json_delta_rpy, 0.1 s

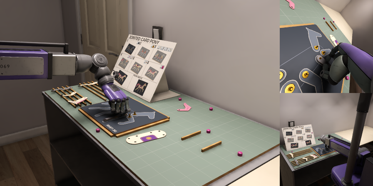R 639 -25 22, -5 -7 -100, 40 -92 5, 0, tips 18 34 105, 19 59 105, 7 32 73, -8 29 67, -17 31 59. Base. Camera 326 -933 452, 38 86 -33, 91 -41 0

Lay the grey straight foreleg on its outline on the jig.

{"arm": {"position": {"x": 0.1, "y": 0.0, "z": -1.1}, "thumb": {"thumb_x": 0.0, "thumb_y": 1.0, "thumb_z": 0.0}, "middle": {"middle_x": 0.0, "middle_y": -1.0, "middle_z": -1.0}, "ring": {"ring_x": 0.0, "ring_y": 0.0, "ring_z": 1.0}}}
